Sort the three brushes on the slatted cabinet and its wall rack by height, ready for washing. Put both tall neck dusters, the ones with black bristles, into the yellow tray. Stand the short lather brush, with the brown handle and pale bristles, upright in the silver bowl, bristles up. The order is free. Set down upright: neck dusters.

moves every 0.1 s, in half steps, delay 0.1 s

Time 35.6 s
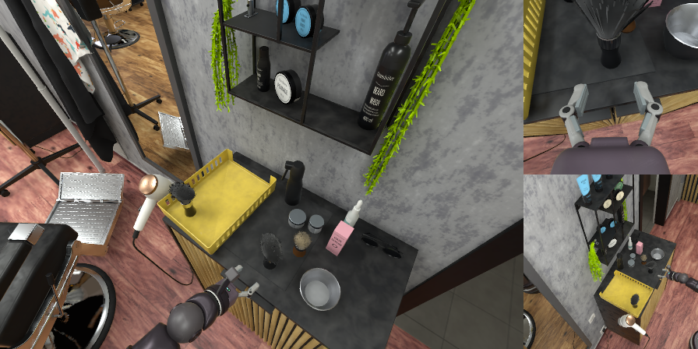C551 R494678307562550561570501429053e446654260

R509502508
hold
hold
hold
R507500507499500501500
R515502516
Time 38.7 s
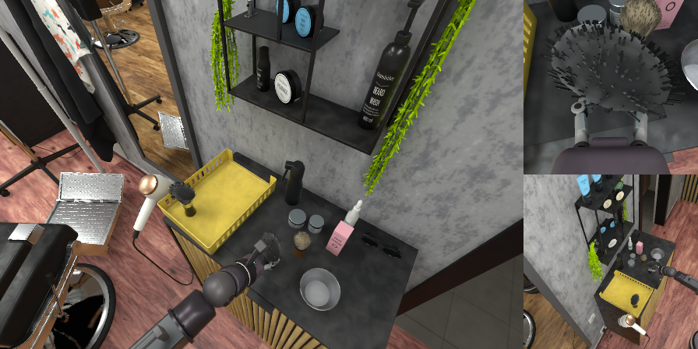C551 R508678322562549561570500429035e460654275

R487452488522500479500
R484446488525500477500
R480444489525500477500
R469448498522498477500
R454456509518494481500
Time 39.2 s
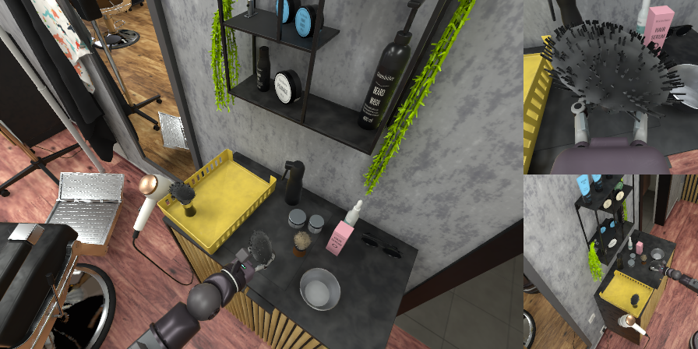C551 R502664319569520569571500429035e450654268

R437472523512490490500
R425486537507488496500
R417496545503486497500
R411500548500484500500
R411500548500484500500
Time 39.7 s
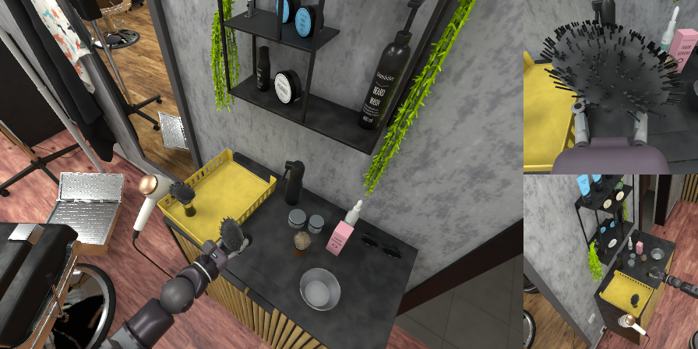C551 R484660327563512577577501436035e439654271

R411498548500484500500
R415500547500484500500
R421502544499486501500
R435508538494488503500
R450518533490490505500
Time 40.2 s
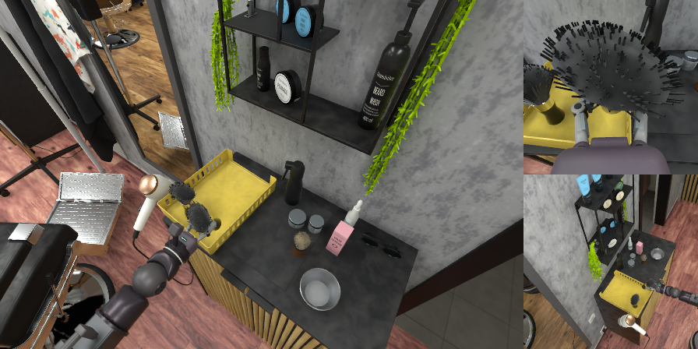C551 R462661339552513584585501447035e424654277

R471530528483494509500
R489538523481498512500
R500534514482498511500
R502524507488498507500
R501514501493500504500
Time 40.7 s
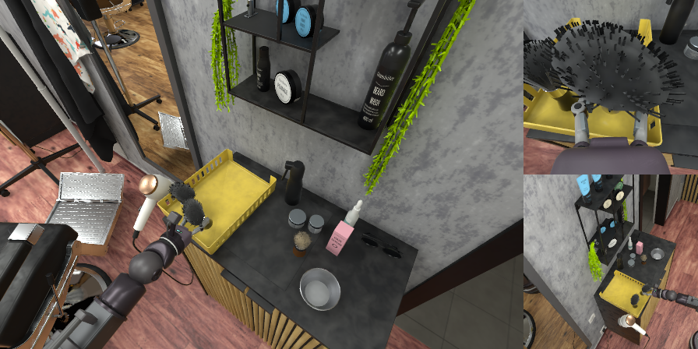C551 R457669345547530583587501451035e421654284

hold
hold
hold
R503508503496500502500
R504518507490500505500
R506524508488500507500
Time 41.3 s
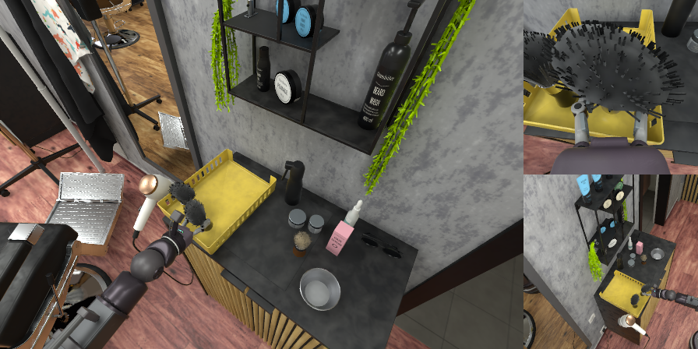C551 R457671346546534582587500451035e422654284

R503526508486500509500
R503522506488500507500
R503518506489500506500
R503516506490500505500
R503514506493500504500
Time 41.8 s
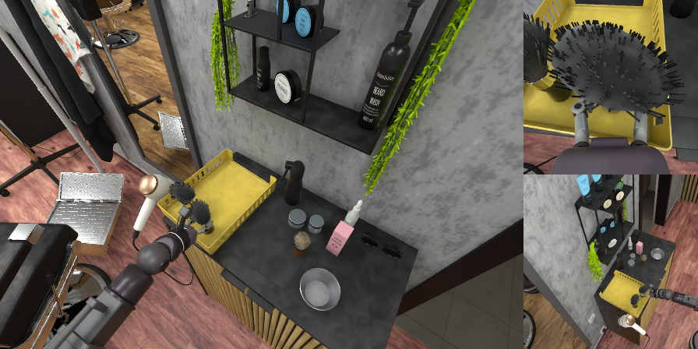C551 R458677348543546577587500451035e424654289

R503508503494500503500
hold
R500500500500500500500
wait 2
R500502500499500501500
R501506501497500503500
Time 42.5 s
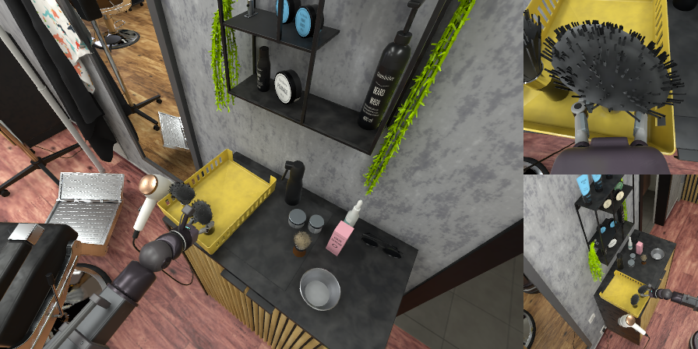C551 R459678348543549576587500451035e425654290

R503508503496500502500
R500500500500500500500
hold
hold
hold
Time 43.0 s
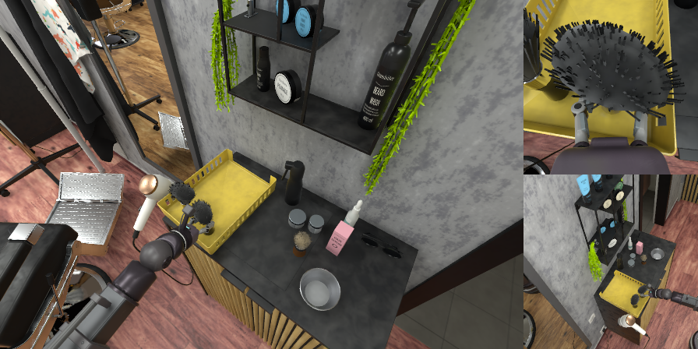C551 R459678349542550576587501451035e425654291

hold
hold
R500500500500500500515
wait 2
R501500499
hold
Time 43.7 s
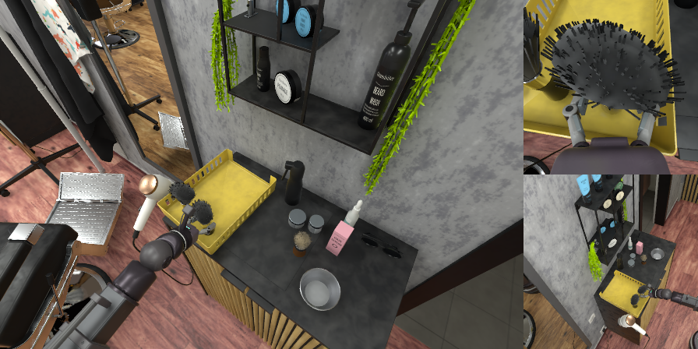C551 R459679349542550576587501451050e425654291

hold
hold
hold
hold
hold
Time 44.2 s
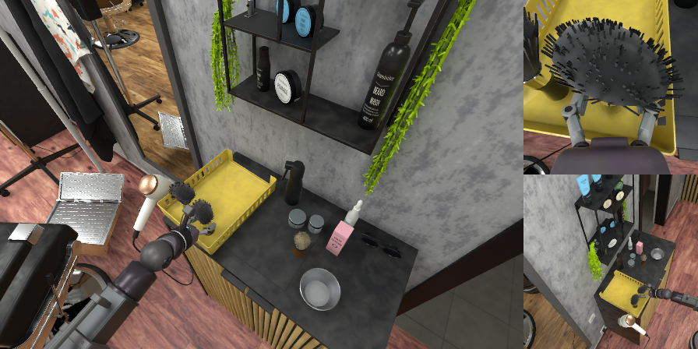C551 R459679348542550576587501451050e425654290

hold
R494496492501500499500
R487490479505500494500
R479480464511500491500
R477472454515500492503
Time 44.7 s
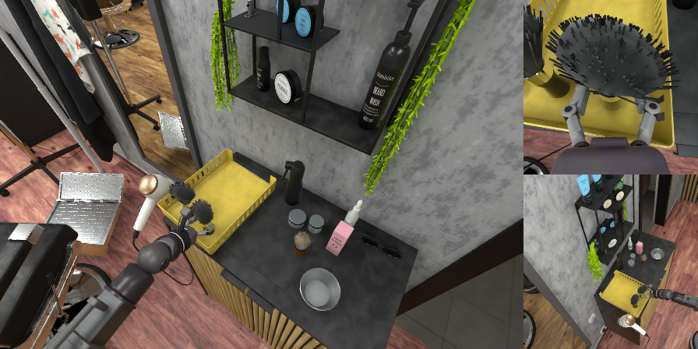C551 R457677345544547577587500451050e422654285

R484472452515502492500
R497478456512502493500
R521490465506504497500
R547500470500508500500
R573508469494512503500
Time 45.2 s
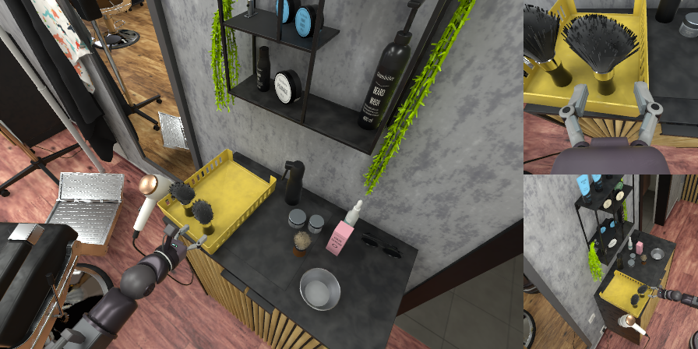C551 R457672334548537580586500449053e421654274

R587514466493514504500
R596516464492516506500
R598516463492516506500
R598516463492516506500
R598516463490516507500
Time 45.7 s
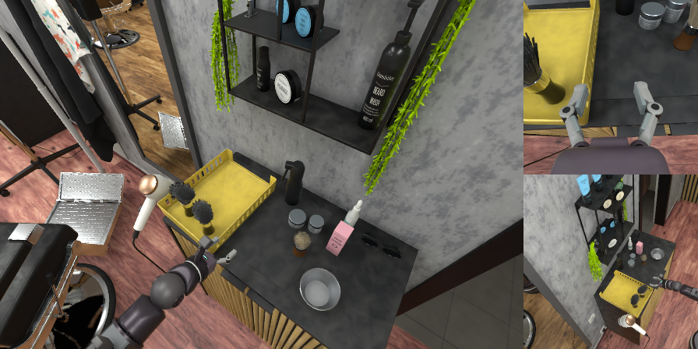C551 R479675326555543571579500439053e436654272

R598518463490516507500
R598516466490516507500
R594516476492514506500
R589516487490512507500
R572516505493508507500
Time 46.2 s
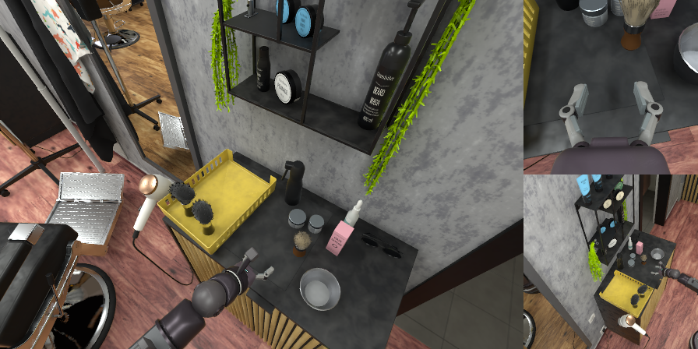C551 R505680316561552560570500429053e457654271

R556512517495504506500
R535508519496502504500
R522506515497502503500
hold
hold
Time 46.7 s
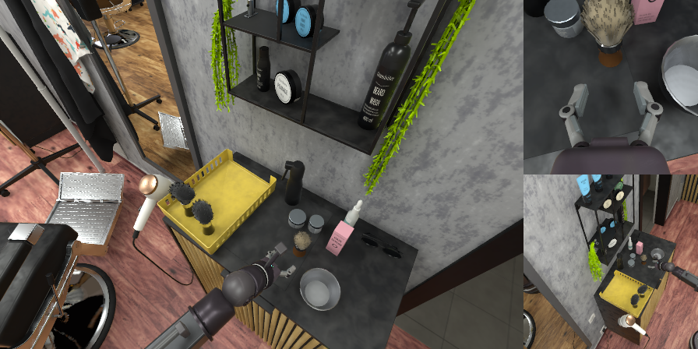C551 R519683319560558554567500426053e470654277

R500500500
hold
hold
hold
R506502505499500501500
R515504514
